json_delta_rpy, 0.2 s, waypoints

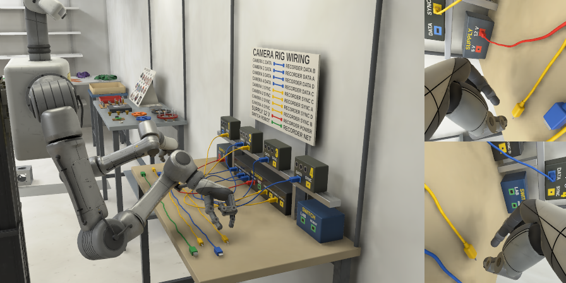R 532 -318 54, -1 -65 -76, 100 -2 1, 10, tips 16 32 134, 17 69 136, 7 47 80, -11 44 71. L 544 376 54, 1 64 -77, -100 2 0, 10, tips 16 -32 134, 17 -69 135, 7 -47 80, -11 -44 71. Base. Camera 57 -1441 652, 35 90 -27, 93 -36 0

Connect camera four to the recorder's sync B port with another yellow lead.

{"right": {"position": {"x": 0.9, "y": -0.4, "z": 0.1}, "rotation": {"roll": 0.1, "pitch": 0.0, "yaw": 0.6}, "grip": 0.10, "thumb": {"thumb_x": 0.1, "thumb_y": 0.0, "thumb_z": 0.0}, "index": {"index_x": -0.2, "index_y": -0.2, "index_z": 0.0}, "middle": {"middle_x": -0.1, "middle_y": 0.0, "middle_z": 0.1}, "ring": {"ring_x": 0.0, "ring_y": 0.0, "ring_z": 0.1}}, "left": {"position": {"x": -0.7, "y": -0.3, "z": 0.0}, "rotation": {"roll": 0.5, "pitch": 0.0, "yaw": -0.9}, "grip": 0.09, "thumb": {"thumb_x": -0.2, "thumb_y": 0.0, "thumb_z": 0.0}, "index": {"index_x": -0.3, "index_y": 0.0, "index_z": 0.1}, "middle": {"middle_x": -0.1, "middle_y": -0.1, "middle_z": 0.2}, "ring": {"ring_x": 0.0, "ring_y": 0.0, "ring_z": 0.1}}, "base": {"forward": 0.0, "left": -0.6, "turn_left": 0.0}}
